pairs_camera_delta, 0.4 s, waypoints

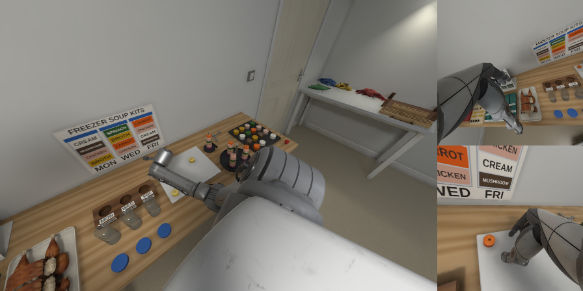R -341 120 912, -29 70 65, -1 -68 73, 27, tips 14 21 134, 16 81 135, 7 47 80, -11 43 72. L -420 74 108, 0 73 68, 86 35 -37, 104, tips 9 10 133, 25 -112 135, 6 -113 135, -11 -113 131. Base. Head -59 43. Camera 765, 0 -73 -68

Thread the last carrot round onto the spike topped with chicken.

R: position x=-49 y=+7 z=+3 rotation rx=+0.3 ry=-0.4 rz=+0.1 grip=-1 thumb thumb_x=-1 thumb_y=+0 thumb_z=+0 index index_x=+0 index_y=+0 index_z=+0 middle middle_x=+0 middle_y=+0 middle_z=+0 ring ring_x=+0 ring_y=+0 ring_z=+0 | L: position x=+0 y=+1 z=+0 | base forward=+0 left=+0 turn_left=+0.0
